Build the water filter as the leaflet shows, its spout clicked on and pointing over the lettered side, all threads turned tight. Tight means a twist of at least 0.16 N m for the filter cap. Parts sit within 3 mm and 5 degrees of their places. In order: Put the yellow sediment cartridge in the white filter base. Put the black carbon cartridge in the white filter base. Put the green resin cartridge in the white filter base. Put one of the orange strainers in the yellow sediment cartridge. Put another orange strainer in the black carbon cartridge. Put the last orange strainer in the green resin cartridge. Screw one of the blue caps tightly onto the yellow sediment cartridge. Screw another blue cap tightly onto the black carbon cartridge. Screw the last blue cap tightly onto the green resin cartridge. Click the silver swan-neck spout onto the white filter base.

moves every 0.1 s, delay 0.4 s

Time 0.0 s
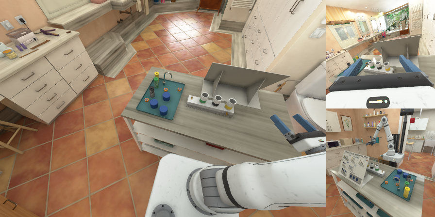C555 R616600310485507599597518514110e576519252

hold
R498500502499498498500
R495500505499495494500
R491499511499490489500
R487499516499484484500
R484499519499480480500
R482499519499479479500
R482499519501478478500
R482499519502477478500
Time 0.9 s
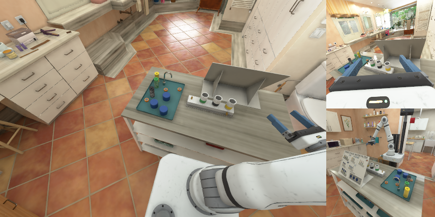C555 R613600314473512595596504527110e575518255

R483499520503476478500
R482499520503475478500
R482499520505473478500
R482499521506472478500
R482500522507471477500
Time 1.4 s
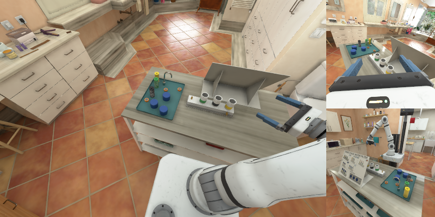C555 R603600325444528578571468562110e574518261

R482499522508469477500
R482499523509467477500
R482499524510466478500
R481499526512464478500
R481499527513462478500
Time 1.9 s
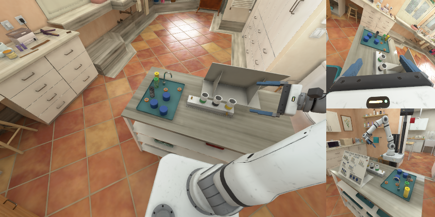C555 R594599336427549547513442580110e572519269

R481499529513460479500
R481499531513458479500
R481498533513456479500
R480497535513455480500
R480497537512453481500
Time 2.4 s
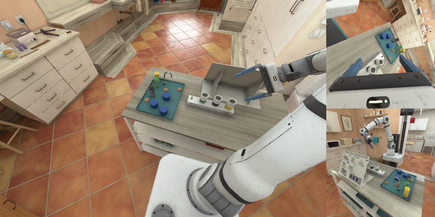C555 R584599350432573511440437549110e568520280

R480497539511452482500
R479496541510451482500
R479496543509451482500
R478495545507451482500
R478494547505451482500
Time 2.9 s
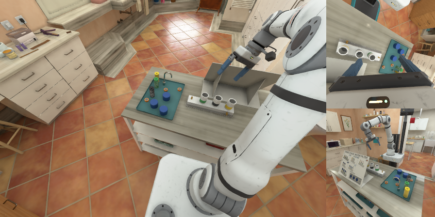C555 R574598368467593485412464469110e560524294

R478494548502451482500
R477493549500453481500
R477493550499455479500
R476492550498456478500
R477492548496459478500
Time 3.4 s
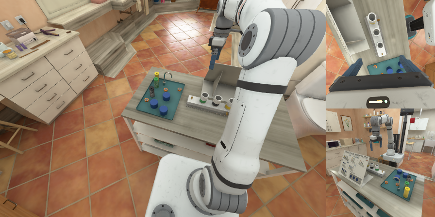C555 R563594392515598486466492406110e547531309

R479492546495464479500
R483494537495473483500
R489496524497483488500
R495497512499491493500
hold
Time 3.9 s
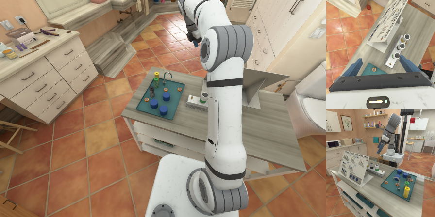C555 R551590418554584507537484408110e533543323

hold
R501500500500500500500
hold
R499501500500500500460
R493506501500498501460
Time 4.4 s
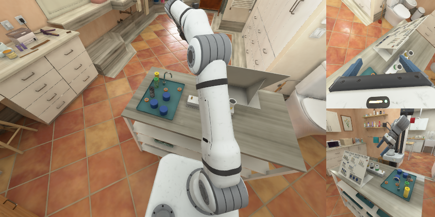C555 R548589425562577515550476416110e529547326

R483513503501494503460
R469524505502488505460
R457533507503484506461
R449540508505481506500
R445542509506479506500
R444542509506479506500
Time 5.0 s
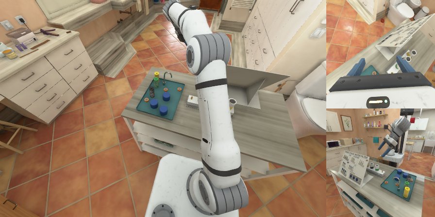C555 R541594426557579521558479421083e527546324

R444542509507479505500
R444542509508479503500
R444541508509479502500
R447539508510481501500
R453535508510483501500
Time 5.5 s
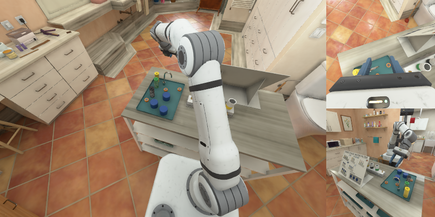C555 R513616432538580546583492445053e520544321

R465526506507487500500
R478515503505492500500
R490506502
R497502501
R500500500500499500500
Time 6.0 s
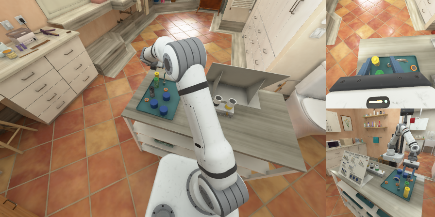C555 R488634435519572567596499473053e511549322

hold
hold
hold
R500501501
R501508505
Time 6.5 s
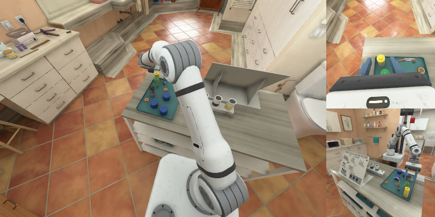C555 R485636436517570569597500477053e510550323

R502518511
R504530517
R504535520
R503531514
R501522507
R500511501
